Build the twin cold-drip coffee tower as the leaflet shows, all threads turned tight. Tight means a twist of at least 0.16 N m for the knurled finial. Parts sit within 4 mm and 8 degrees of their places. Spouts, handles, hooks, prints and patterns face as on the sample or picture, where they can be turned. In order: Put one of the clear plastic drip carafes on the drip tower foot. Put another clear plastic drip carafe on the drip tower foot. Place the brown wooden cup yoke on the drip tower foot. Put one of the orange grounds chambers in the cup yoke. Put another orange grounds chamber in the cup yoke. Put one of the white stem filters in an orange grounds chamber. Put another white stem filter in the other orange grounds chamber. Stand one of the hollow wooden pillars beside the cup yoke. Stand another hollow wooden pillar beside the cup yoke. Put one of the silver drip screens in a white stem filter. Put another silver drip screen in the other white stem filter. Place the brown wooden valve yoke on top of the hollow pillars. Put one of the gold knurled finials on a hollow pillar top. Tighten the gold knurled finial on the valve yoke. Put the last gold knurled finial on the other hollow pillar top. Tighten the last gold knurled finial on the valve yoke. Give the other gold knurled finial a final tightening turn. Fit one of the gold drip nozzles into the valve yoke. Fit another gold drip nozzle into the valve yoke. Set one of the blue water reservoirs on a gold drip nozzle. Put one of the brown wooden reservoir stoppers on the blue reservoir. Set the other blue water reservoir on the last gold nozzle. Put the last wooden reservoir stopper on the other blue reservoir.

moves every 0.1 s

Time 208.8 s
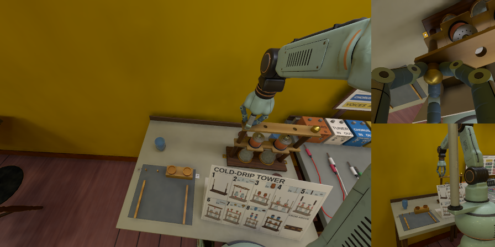C552 R565617342500600499540499408018t500483645i514509646m486510645e558513266 E506552

R500499500500543500500
R500499500500521500500
Rm534479471
hold
hold
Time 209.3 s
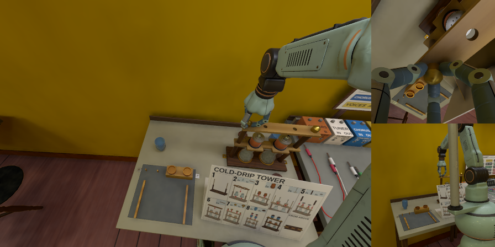C552 R565617342500600499512499401018t500483645i514509646m485510645e558513266 E506552

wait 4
Rt500515492i480488487m519488488
Rt500499500i499500500m501500500
Rt500498500i502501500m498501500
R500499500t500496500i503502500m497502500
Rt500497500i503502500m497502500
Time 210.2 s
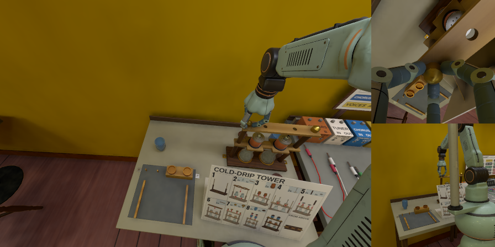C552 R565616342500600499512499401025t500480646i517510646m482511646e558513266 E506552

hold
Ri503502500
Rt500498500i503501500m498501500
R500500500500488500500m498500500
R500500500500466500500t500498500
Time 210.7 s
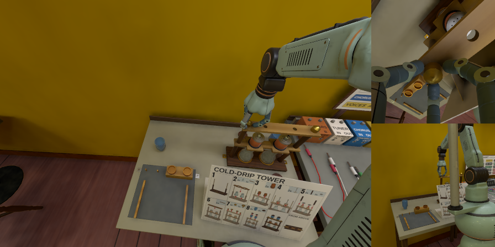C552 R565616342500600499519499402031t500477646i520512646m480513646e558513266 E506552

R500500500500451500500t500498501
R500500500500446500500
R500500500500444500500
R500500500500444500500
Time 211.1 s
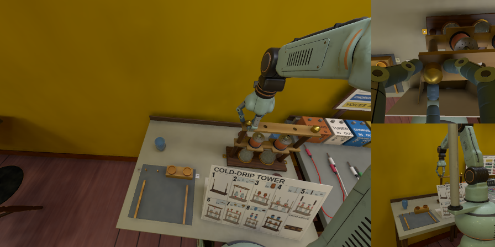C552 R565616342500600499584500445033t500475647i521512646m479512646e558513266 E506552

R500500500500446500500
R500500500500445500500
R500500500500445500500
R500500500500445500500
